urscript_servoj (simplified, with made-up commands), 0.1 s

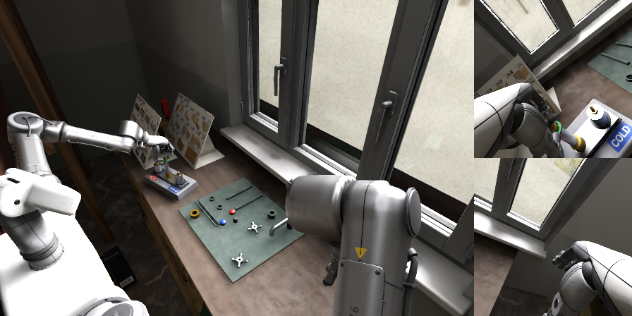R joints 86 109 -46 102 -89 98 -137, 455 -480 1224, 0 1 -100, 88 -48 0, 104, tips 9 -10 133, 25 112 135, 7 113 135, -11 113 131. L joints 99 102 -117 121 60 -33 51, 592 483 939, 7 5 -100, -99 9 -7, 10, tips 17 -33 123, 18 -69 124, 7 -48 68, -11 -46 60. Torso joints 622. Base. Camera 101 -566 1690, 55 61 -57, 71 -70 -5
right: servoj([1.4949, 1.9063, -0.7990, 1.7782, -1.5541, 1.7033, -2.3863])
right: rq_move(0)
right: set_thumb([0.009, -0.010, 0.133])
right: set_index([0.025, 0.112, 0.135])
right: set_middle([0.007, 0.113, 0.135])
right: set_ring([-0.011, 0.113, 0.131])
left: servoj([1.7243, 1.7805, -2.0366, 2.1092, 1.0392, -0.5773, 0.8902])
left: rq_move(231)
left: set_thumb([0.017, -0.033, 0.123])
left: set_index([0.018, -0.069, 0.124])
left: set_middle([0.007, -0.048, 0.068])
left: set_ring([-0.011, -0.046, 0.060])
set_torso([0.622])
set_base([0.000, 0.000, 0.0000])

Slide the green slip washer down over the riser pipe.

left: servoj([1.7087, 1.7817, -2.0388, 2.1044, 1.0290, -0.5491, 0.9019])
left: rq_move(255)
left: set_thumb([0.018, -0.039, 0.120])
left: set_index([0.019, -0.063, 0.121])
set_base([0.000, 0.000, -0.0001])
